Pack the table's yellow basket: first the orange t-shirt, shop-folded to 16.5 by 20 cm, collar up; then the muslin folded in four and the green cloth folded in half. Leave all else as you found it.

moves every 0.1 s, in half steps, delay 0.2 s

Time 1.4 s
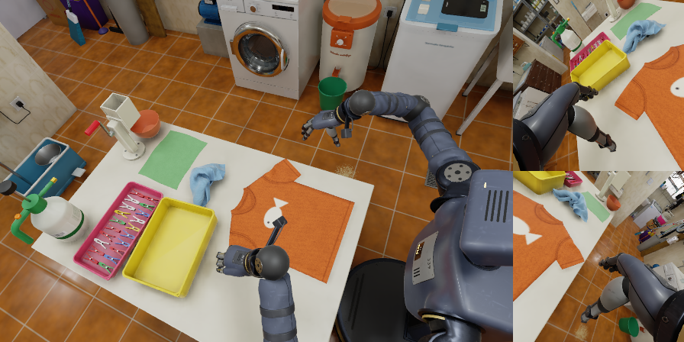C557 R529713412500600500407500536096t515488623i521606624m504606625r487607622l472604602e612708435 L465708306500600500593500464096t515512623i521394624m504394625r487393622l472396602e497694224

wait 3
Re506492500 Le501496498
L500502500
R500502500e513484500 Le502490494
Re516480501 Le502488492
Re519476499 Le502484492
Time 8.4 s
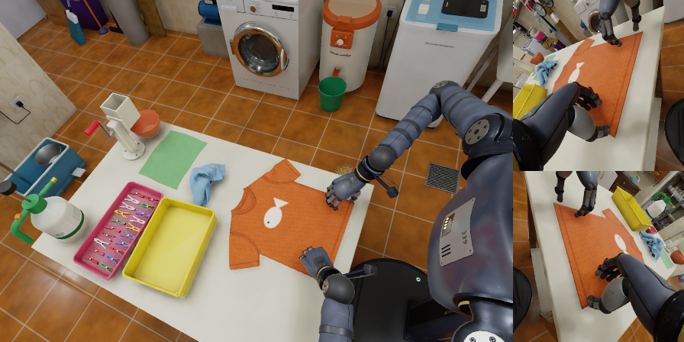C557 R545740363500600500406500467044t515517624i521576625m504576625r488577622l473579609e626686426 L519740310500600500533500406044t515483625i521423625m504424625r488423622l473421609e513683208

R500504500 L500504500
R500504500
L502502501
R500502500 L502502501
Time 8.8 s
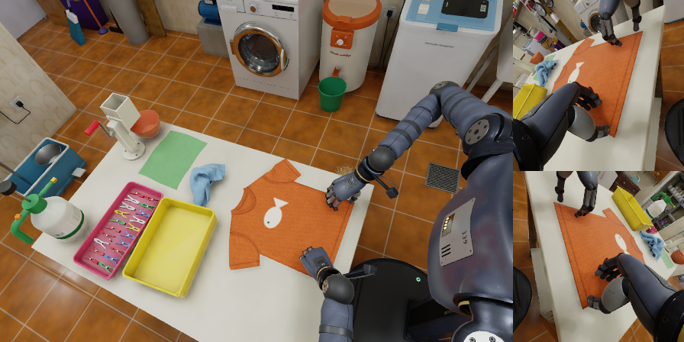C557 R545741363500600500406500467044t515517624i521576625m504576625r488577622l473579609e626686426 L519741310500600500533500406044t515483625i521423625m504424625r488423622l473421609e514684208

R500504500 L500502500
L498502499
R500502500 L500502500
R500502500 L500504500
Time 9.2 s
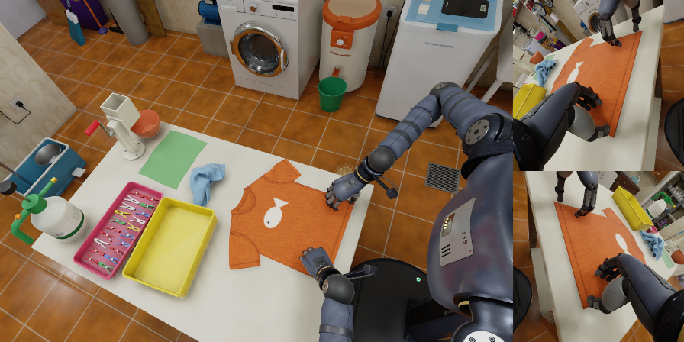C557 R545741363500600500406500467044t515517624i521576625m504576625r488577622l473579609e626686426 L519741310500600500533500406044t515483625i521423625m504424625r488423622l473421609e514684208

R500502500
hold
hold
hold
R500502500 L500502500
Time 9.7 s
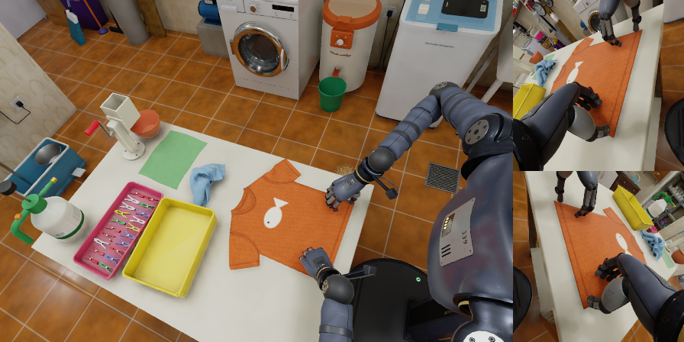C557 R545742363500600500406500467044t515517624i521576625m504576625r488577622l473579609e626686426 L519742310500600500533500406044t515483625i521423625m504424625r488423622l473421609e514684208

R500504500
L500504500
R500502500
R500502500
R502504501 L500502500
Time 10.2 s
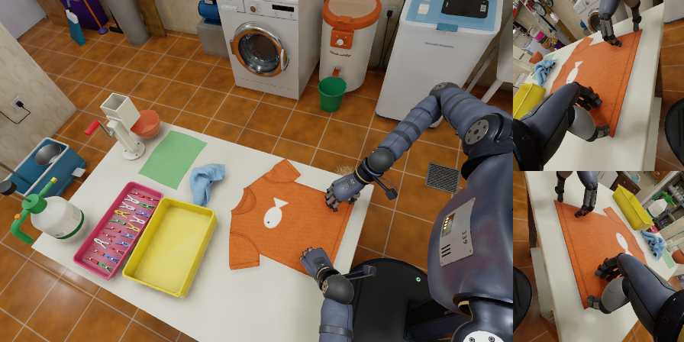C557 R545742363500600500406500467044t515517624i521576625m504576625r488577622l473579609e626687426 L519742310500600500533500406044t515483625i521423625m504424625r488423622l473421609e514685208

L500504500
R500502500
R500502500 L501502498
R500504500 L501504498
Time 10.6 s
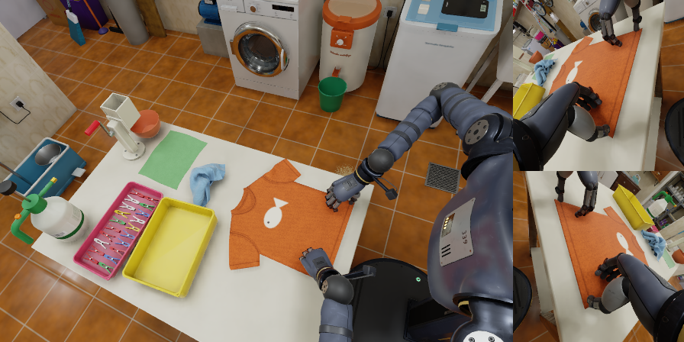C557 R545743363500600500406500467044t515517624i521576625m504576625r488577622l473579609e627687426 L519743310500600500533500406044t515483625i521423625m504424625r488423622l473421609e514685208

hold
R501502498 L502502501
hold
hold
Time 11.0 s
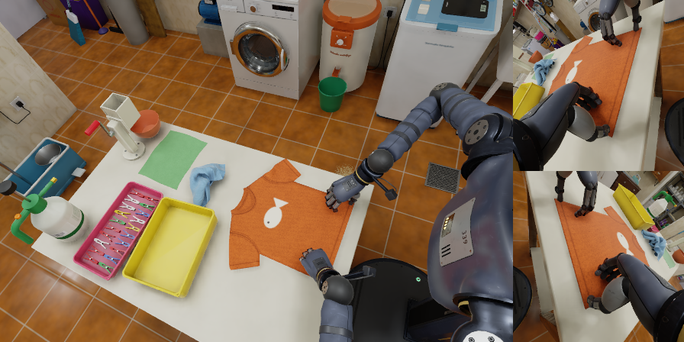C557 R545744363500600500406500467044t515517624i521576625m504576625r488577622l473579609e627687425 L519743310500600500533500406044t515483625i521423625m504424625r488423622l473421609e514685208

hold
R500502500 L500502500
L500504500
R500504500 L500504500
L500504500
R500504500
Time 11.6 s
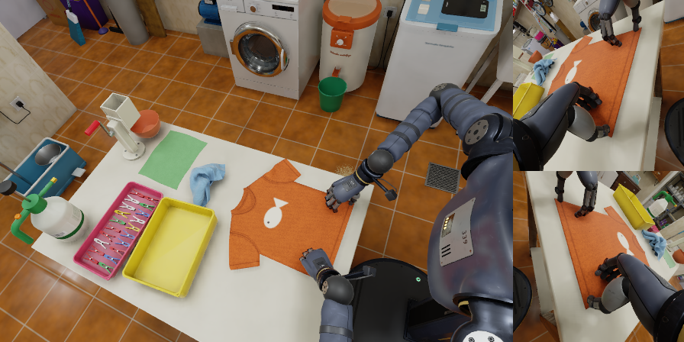C557 R545744363500600500406500467044t515517624i521576625m504576625r488577622l473579609e627687425 L520744310500600500533500406044t515483625i521423625m504424625r488423622l473421609e514685208

Rt500500501i500501500m500501501 L500506500m500499501
R500506500500500500500
hold
Lt501500499
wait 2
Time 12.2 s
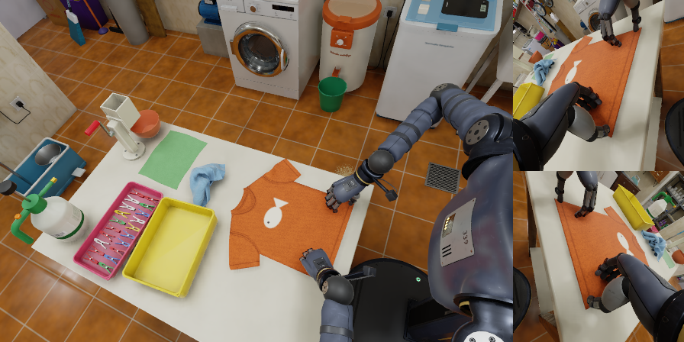C557 R545744363500600500406500467044t515517625i521576625m504576625r488577622l473579609e627687425 L520744310500600500533500406044t515483624i521424625m504424625r488423622l473421609e514685208

R501504502
Lm500498501
R499506502t500499500m500501500 Lt500500501i501499501
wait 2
Lm500498500
Li500499500
Rt500499499 Lm500498500
hold
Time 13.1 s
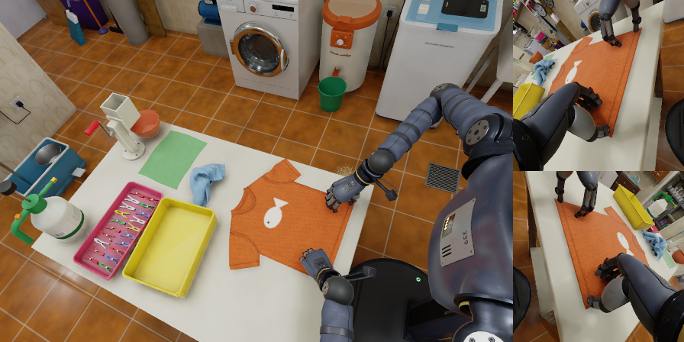C557 R545744363500600500406500467044t515517624i521577625m504577625r488577622l473579609e627687425 L520744310500600501533501406045t515483625i521424626m504423625r488423622l473421609e515685208

Rt499500500r500499500l500499500 Lt501499500i500501500r500501500l500501500
Rt500504500i500495500m500496500r500495500l500495500 Lt500495500i500506500m500504500r500505500l500505500
R496504499 L499506504
R494504498t500504500i500495500m500495500r500495500l500495500 L496504505t500495500i500506500m500505500r500505500l500505500
R494506500t500504500i500495500m500495500r500495500l500495500 L497506503t500495500i500507500m500505500r500505500l500505500
R496506499i500495500m500496500r500495500l500495500 L497506503t500495500i500507500r500505500l500505500
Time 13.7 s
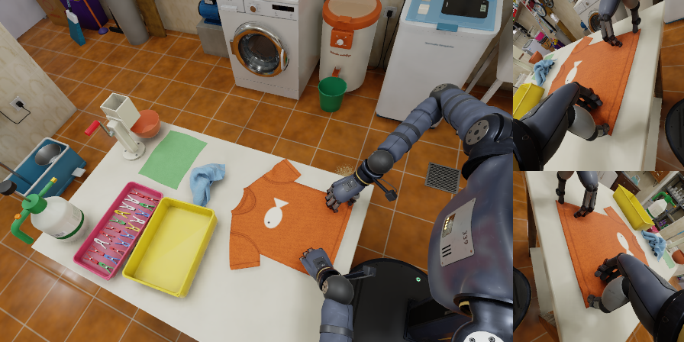C557 R544744362500600500406500467038t515520624i521572625m504573625r488572622l473574609e626688425 L519744311500600501533500406037t515479625i521428626m504427625r488427622l472426609e514686208

R496504499t500504500i500495500m500496500r500495500l500495500 L497506503t500495500i500507500m500504501r500505500l500505500
R494504498t500504500i500495500m500496500r500494500l500495500 L497506503t500495499i500508499m500505500r500505500l500505500
R492506500t500504500i500495500m500496500r500495500l500495500 L497506503t500495500i500508499m500505500r500505500l500505500
R494506498t500504500i500495500m500496500r500494500l500495500 L497506503t500495500i500507500m500505500r500505500l500505500
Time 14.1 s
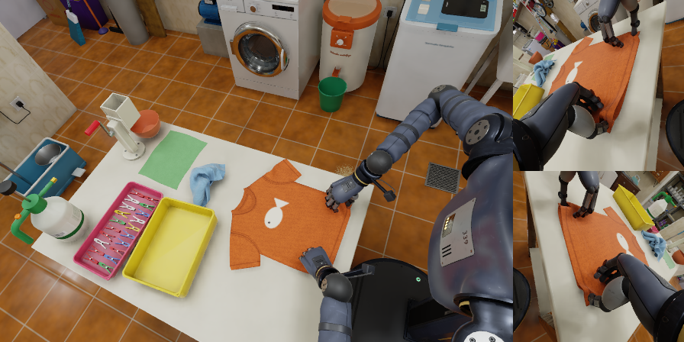C557 R543744362500600500406500467030t515522624i521567626m504568625r488566622l472568609e625689425 L519744312500600501533501406026t515474625i521435626m504432626r488434622l472432609e514686209

R494504498t500505500i500495500m500496500r500494500l500495500 L497506503t500496500i500506500m500505500r500505500l500505500
R494504500t500505500i500494500m500496500r500494500l500495500 L497506503t500495500i500506500m500505500r500505500l500505500
R494504500t500505500i500494500m500496501r500494500l500495500 L497506503t500495500i500507499m500505500r500505500l500505500
R494504498t500505500i500494500m500496501r500494500l500495500 L497506503t500495500i500507499m500505500r500505500l500505500
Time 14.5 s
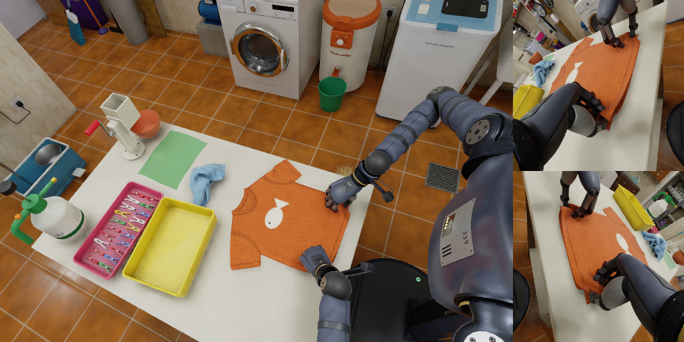C557 R542744362500600500406500467021t515526624i521562626m504562625r488559622l472562609e624690424 L519744313500600501533501406014t515470625i521442626m504439625r488440622l472438609e513686210

R494506498t500505500i500493499m500495500r500494500l500495500 L497506503t500495500i500507499m500505500r500505500l500505500
R494506498t500505500i500493500m500495500r500494500l500495500 L497506503t500494500i500506500m500505500r500505500l500505500
R496504501t500506500i500494500m500495500r500494500l500495500 L497506503t500494500i500506499m500505500r500505500l500505500
R498504501t500506500i500493499m500495500l500495500 Lt500493500i500506499m500505500r500506500l501505500
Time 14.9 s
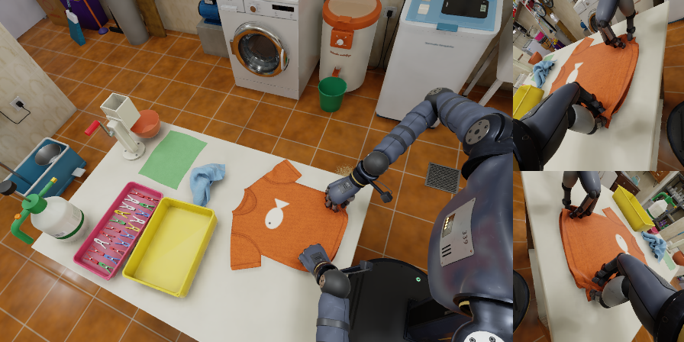C557 R541744361500600500406500467009t515531624i521555626m504556625r488551622l472556609e623691424 L518744314500600500533500406003t515465625i521448626m504445625r488446622l472444609e513687212

R498506501t500506500i500494498m500495500l500495500 L498506501t500495500m500505500r500506500l501505500
Rt500506500m500495500 Lt500497499m500505500
Rm500494500 L498506499t501487496i499507498m500502499
Rt501511497i499495499m500497499 L498506499t503473490i498513495m500505497
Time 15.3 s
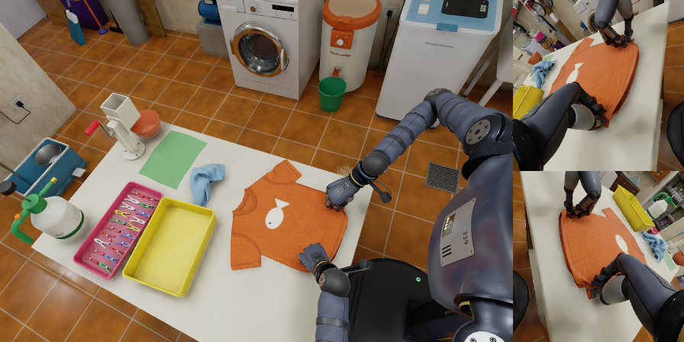C557 R540744361500600500406500467001t515535625i521550625m504552626r488547622l472550609e623691424 L518744314500600500533500406000t514464626i522451625m504450626r488453622l473450609e513687212

Rt503525490i498487495m501494496 Lt505461482i497519491m501508495
Rt505537482i497480491m501490494 Lt505460480i495521490m501509495
Rt505538480i498479489 Li494520490
R499506502t505537481
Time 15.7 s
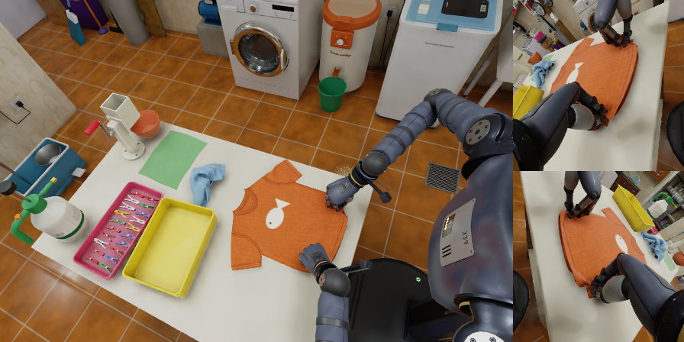C557 R540744361500600500406500467000t514538625i520549625m504550625r488547622l472549609e623691424 L518744314500600500533500406000t514461625i522451625m505450626r488453622l473451609e513687212

Ri497481490
hold
hold
hold
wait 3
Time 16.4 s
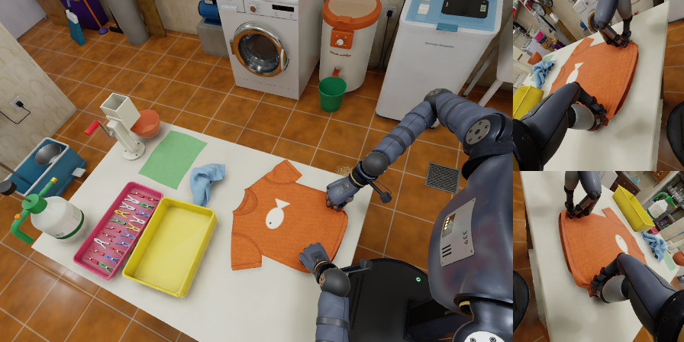C557 R540744361500600500406500467000t515539624i522549625m504550625r488547622l472549609e623691424 L518744314500600500533500406000t514461625i522450625m505449626r488453622l473451609e513687212

R499498502 L496498499
R498488501 L496488501
R496476501500498500500 L494474500500498500500
R494464500 L496464501
R494454500 L494456500500498500500
R492450500500498500500 L492450500
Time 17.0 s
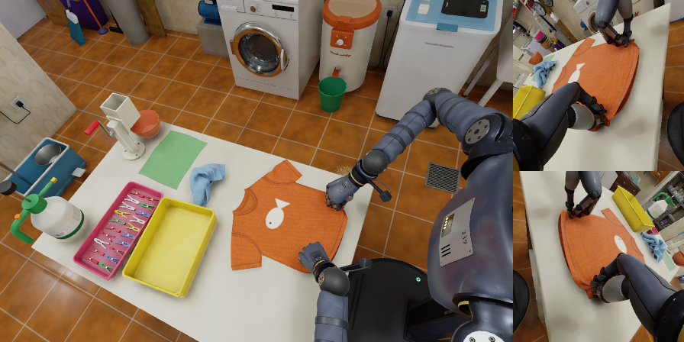C557 R540740361500600500406500466000t514540624i522549625m504550626r488547622l472549609e621689425 L517740314500600500534500406000t514461625i522450625m505449626r488453622l473451609e512685212

R489448501 L492448500500498500500
R487448500500498500500 L490450499
R485448500500498500500 L490450499500498500500
R486450498 L490448497500498500500
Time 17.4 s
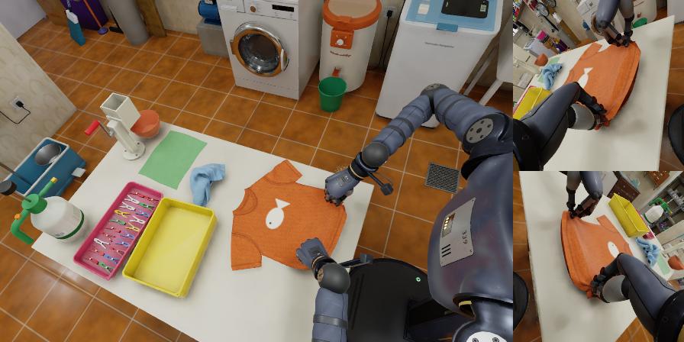C557 R538730361500600500406500465000t514540624i522549625m504550626r488547622l472549609e618686426 L516730315500600500535500406000t514461625i522450625m505449626r488453622l473451609e509680212

R485450500500498500500 L490448497500498500500
R485452500 L490452499500498500500
R485456500 L490456499e489472503
R485462500500498500500 L490462499e490472499
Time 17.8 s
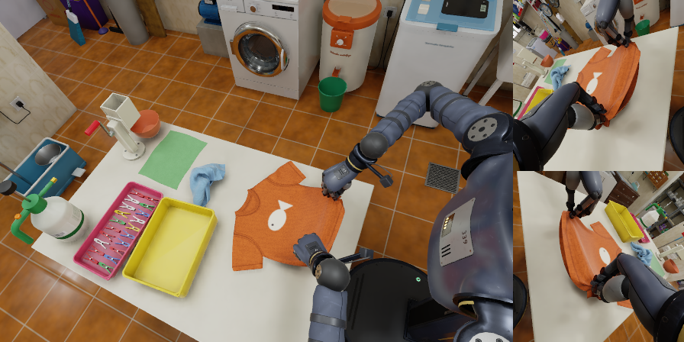C557 R535719361500600500407500464000t514540624i522549625m504550626r488547622l472549609e612684427 L514719314500600500536500407000t514461625i522450625m505449626r488453622l473451609e507675212

R487472500 L492472500
R492480500 L494480498500498500500
R496490499 L498490499
hold
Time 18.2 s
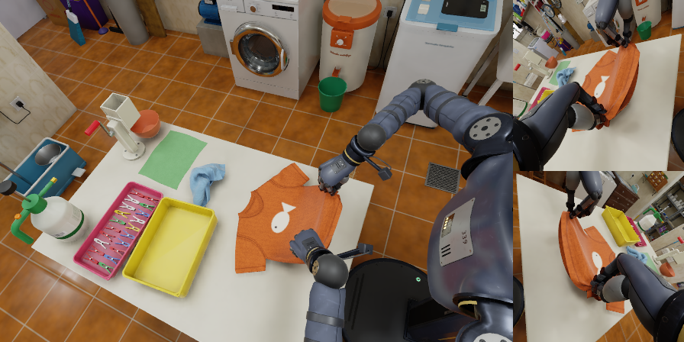C557 R532711361500600500407500463000t514540624i522549625m504550626r488547622l472549609e607683428 L512711314500600500537500407000t514461625i522450625m505449626r488453622l473451609e505671212

R500500500 L500500500
hold
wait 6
R500492500 L500492500
R500480500 L501480498
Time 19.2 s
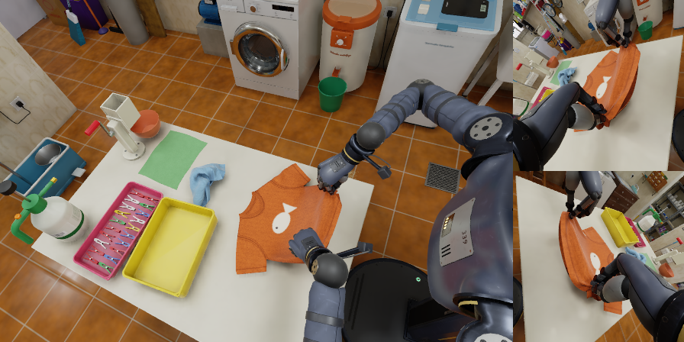C557 R532710361500600500407500463000t514540624i522549625m504550626r488547622l472549609e607683428 L511710314500600500537500407000t514461625i522450625m505449626r488453622l473451609e505670212

R499468498499498498500 L501468498498500499500
R499458498 L499458498498498499500
R499448498499498498500 L499448498499498498500
R499442496499498496500 L501442496499498496500
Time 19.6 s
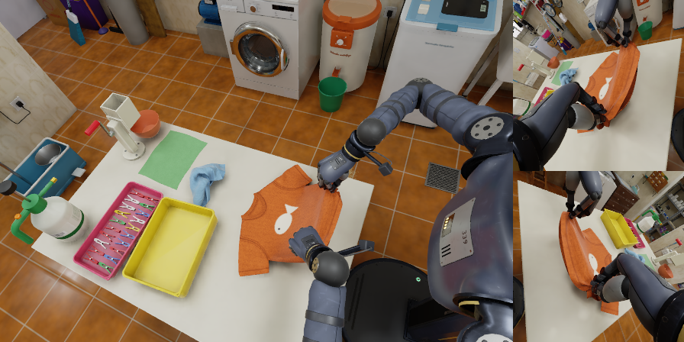C557 R532704361501600499407501462000t514540624i522549625m504550626r488547622l472549609e604681428 L511704313500600500538499407000t514461625i522450625m505449626r488453622l473451609e504667213

R499440496499498496500 L502440494499498498500
R499440496499498498500 L502440494499498498500
R502440494499498498500 L504440495497498497500
R502438494499498496500 L504440495497498495500
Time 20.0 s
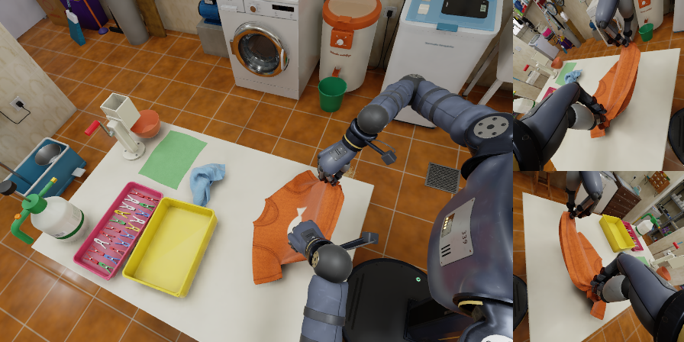C557 R532691360503600499408502461000t514540624i522549625m504550626r488547622l472549609e597676428 L512691312503600499539498408000t514461625i522450625m505449626r488453622l473451609e502661214

R501440496 L504440495
R501440496499500498500 L504440493499500498500
R502440494499500496500 L506440494499500498500e494462505
R504440495497500495500 L508440494497500495500
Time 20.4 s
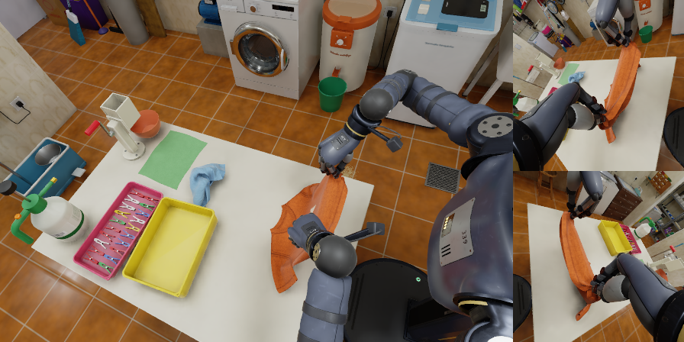C557 R532678359505600498408504460000t514540624i522549625m504550626r488547622l472549609e589670428 L513678311505600498540496408000t514461625i522450625m505449626r488453622l473451609e501654215

R508442494 L511440493
R511442493499500496500 L513442491499500496500
R516442490499500496500 L516444490499500496500
R518444489499500496500e482448499 L518444489497500495500
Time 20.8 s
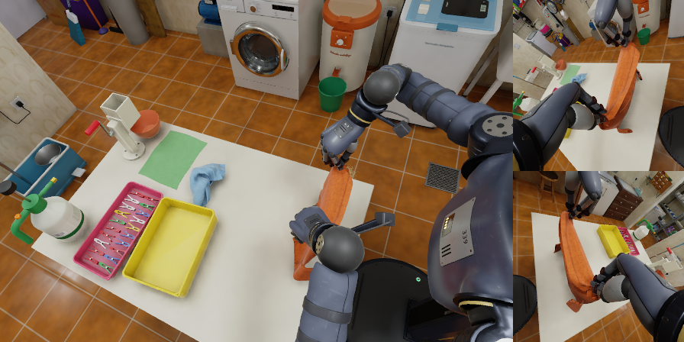C557 R534666358508600497409507460000t514540624i522549625m504550626r488547622l472549609e582663427 L515666309508600497540494408000t514461625i522450625m505449626r488454622l473451609e500647217

R521444487499500496500e494440506 L521444487
R522446488497500497500e497444503 L522446488499500498500
R522452490497500497500e498450501 L522450490499500498500
R519458491e504454501 L519458491499500496500
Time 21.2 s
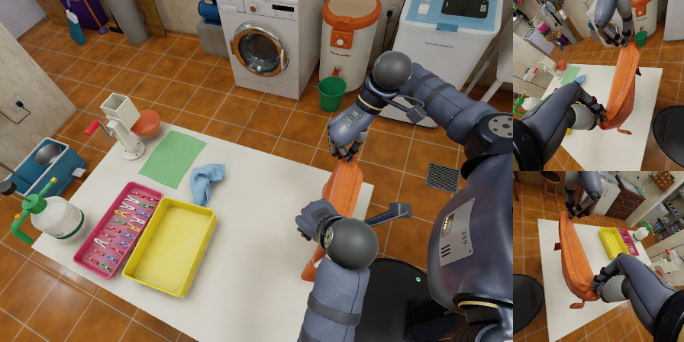C557 R538654355511599496409508460000t514540624i522549625m504550626r488547622l472549609e579651427 L519654307510599496540492409000t514461625i522450625m505449626r488454622l473451609e499640219

R515468492499500498500e502466501 L515470492
R510478495e501476498 L510480495499500498500
Re497490497 L505488497
R500498500501500498500
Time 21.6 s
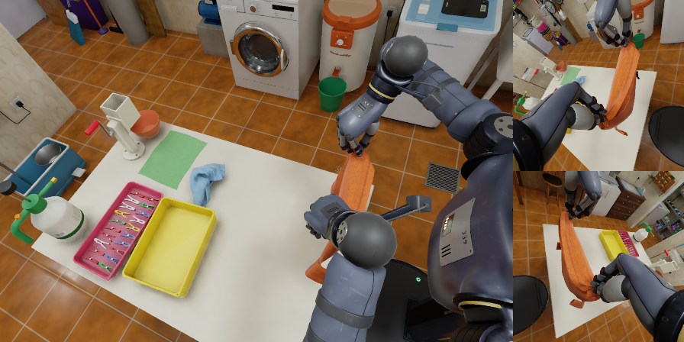C557 R541646353513599495409509460000t514540624i522549625m504550626r488547622l472549609e580644427 L523647305513599495539490409000t514461625i522450625m505449626r488453622l473451609e500636220

R500500500
hold
hold
hold
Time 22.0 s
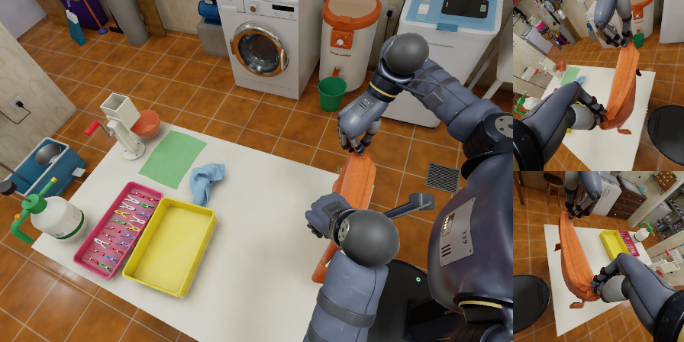C557 R541646353513599495409510460000t514540624i522549625m504550626r488547622l472549609e579643427 L523646305513599495539490409000t514461625i522450625m505449626r488453622l473451609e500635220

hold
hold
hold
hold
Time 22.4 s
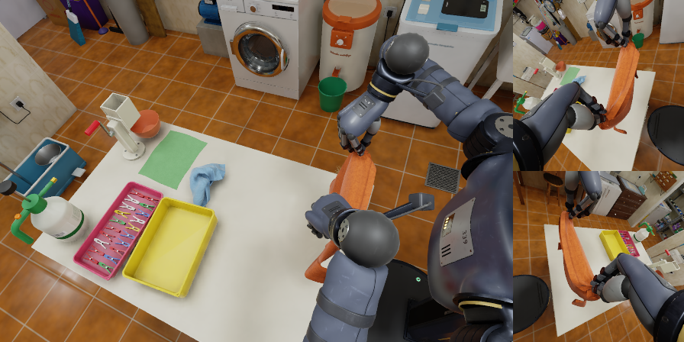C557 R541646353513599495409510460000t514540624i522549625m504550626r488547622l472549609e579643427 L523646305513599495539490409000t514461625i522450625m505449626r488453622l473451609e500635220

hold
hold
hold
R507500498 L507502498
